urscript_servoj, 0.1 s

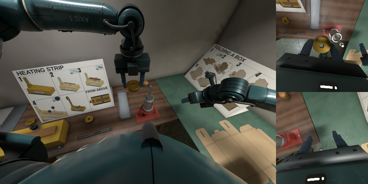R joints 78 70 -89 131 -122 67 54, 428 -237 134, 46 11 -88, 23 -97 0, 68. L joints 116 26 -100 109 -68 85 91, 382 57 264, 0 1 -100, 20 -98 -1, 57. Torso joints 428. Base. Head 6 48. Camera 108 8 524, 67 7 -74, 10 -99 0
servoj([1.3585, 1.2193, -1.5488, 2.2877, -2.1327, 1.1705, 0.9389]) # right
rq_move(97) # right
servoj([2.0183, 0.4492, -1.7465, 1.8969, -1.1836, 1.4823, 1.5919]) # left
rq_move(124) # left
set_torso([0.428])
set_base([0.000, 0.000, 0.0000])
set_head([0.1041, 0.8365])

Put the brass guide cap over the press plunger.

servoj([1.3583, 1.2199, -1.5486, 2.2878, -2.1322, 1.1693, 0.9384]) # right
servoj([2.0211, 0.3081, -1.7100, 1.7457, -1.1499, 1.5053, 1.5924]) # left
rq_move(147) # left
set_base([0.000, 0.000, 0.0002])
